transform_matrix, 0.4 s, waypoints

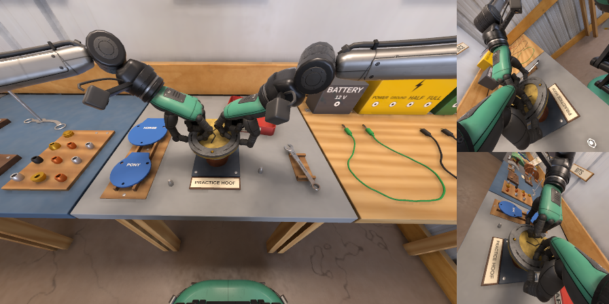R 467 -18 104, 2 6 -100, 48 88 6, 11, tips 17 28 107, 19 64 107, 6 44 68, -10 41 61, -22 40 55. L 468 87 106, 1 -5 -100, 0 100 -5, 8, tips 18 -29 107, 18 -62 108, 6 -43 67, -10 -40 59, -21 -40 54. Base. Head 0 34. Camera 183 0 371, 68 0 -73, 0 -100 0
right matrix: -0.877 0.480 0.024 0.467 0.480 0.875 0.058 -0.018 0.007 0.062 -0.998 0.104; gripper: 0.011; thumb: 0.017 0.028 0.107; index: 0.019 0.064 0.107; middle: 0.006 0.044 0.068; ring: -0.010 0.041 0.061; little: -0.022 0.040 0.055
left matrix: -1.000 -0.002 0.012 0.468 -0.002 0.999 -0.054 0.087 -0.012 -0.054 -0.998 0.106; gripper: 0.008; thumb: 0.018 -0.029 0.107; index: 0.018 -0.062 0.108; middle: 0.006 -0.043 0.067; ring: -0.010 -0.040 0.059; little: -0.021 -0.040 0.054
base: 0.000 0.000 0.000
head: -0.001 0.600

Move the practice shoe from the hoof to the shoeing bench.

right matrix: -0.876 0.482 0.022 0.468 0.482 0.874 0.056 -0.017 0.008 0.059 -0.998 0.107; gripper: 0.000; thumb: 0.018 0.038 0.102; index: 0.020 0.055 0.103; ring: -0.010 0.042 0.059; little: -0.021 0.041 0.055
left matrix: -1.000 0.005 0.010 0.467 0.004 0.999 -0.052 0.086 -0.011 -0.052 -0.999 0.109; gripper: 0.000; thumb: 0.020 -0.046 0.098; index: 0.022 -0.044 0.097; middle: 0.006 -0.044 0.063; ring: -0.010 -0.041 0.057; little: -0.021 -0.041 0.052
